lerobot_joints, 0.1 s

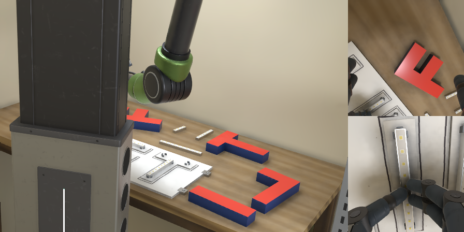R joints -44 8 75 18 -50 149, 408 128 37, -1 -5 -100, -38 -92 5, 0, tips 0 -7 143, 12 9 145, -12 9 145. L joints -1 19 86 37 -75 118, 648 141 207, 17 -4 -99, 48 -87 12, 126, tips 0 75 145, 12 -74 147, -12 -74 147. Torso joints 816. Base. Camera -1185 -381 796, 92 14 -38, 18 -98 7
{"right_j1.pos": -44.0, "right_j2.pos": 7.9, "right_j3.pos": 75.2, "right_j4.pos": 18.1, "right_j5.pos": -49.6, "right_j6.pos": 148.7, "right_grip.pos": 0, "right_thumb_x.pos": 0.0, "right_thumb_y.pos": -6.8, "right_thumb_z.pos": 142.7, "right_index_x.pos": 11.5, "right_index_y.pos": 9.4, "right_index_z.pos": 145.1, "right_middle_x.pos": -11.5, "right_middle_y.pos": 9.4, "right_middle_z.pos": 145.0, "left_j1.pos": -0.8, "left_j2.pos": 19.0, "left_j3.pos": 86.0, "left_j4.pos": 37.4, "left_j5.pos": -75.5, "left_j6.pos": 117.5, "left_grip.pos": 100, "left_thumb_x.pos": 0.0, "left_thumb_y.pos": 75.2, "left_thumb_z.pos": 145.4, "left_index_x.pos": 11.5, "left_index_y.pos": -74.1, "left_index_z.pos": 146.5, "left_middle_x.pos": -11.5, "left_middle_y.pos": -74.1, "left_middle_z.pos": 146.5, "t1.pos": 816.1, "forward.pos": 0.0, "left.pos": 0.0, "turn_left.pos": 0.0}

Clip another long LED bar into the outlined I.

{"right_j1.pos": -43.7, "right_j2.pos": 7.2, "right_j3.pos": 77.2, "right_j4.pos": 18.2, "right_j5.pos": -51.3, "right_j6.pos": 148.8, "right_grip.pos": 0, "right_thumb_x.pos": 0.0, "right_thumb_y.pos": -9.8, "right_thumb_z.pos": 142.7, "right_index_x.pos": 11.5, "right_index_y.pos": 10.4, "right_index_z.pos": 145.1, "right_middle_x.pos": -11.5, "right_middle_y.pos": 11.4, "right_middle_z.pos": 145.0, "left_j1.pos": -0.8, "left_j2.pos": 19.1, "left_j3.pos": 86.1, "left_j4.pos": 37.4, "left_j5.pos": -75.7, "left_j6.pos": 117.6, "left_grip.pos": 100, "left_thumb_x.pos": 0.0, "left_thumb_y.pos": 75.2, "left_thumb_z.pos": 145.4, "left_index_x.pos": 11.5, "left_index_y.pos": -74.1, "left_index_z.pos": 146.5, "left_middle_x.pos": -11.5, "left_middle_y.pos": -74.1, "left_middle_z.pos": 146.5, "t1.pos": 814.9, "forward.pos": 0.0, "left.pos": 0.0, "turn_left.pos": 0.0}
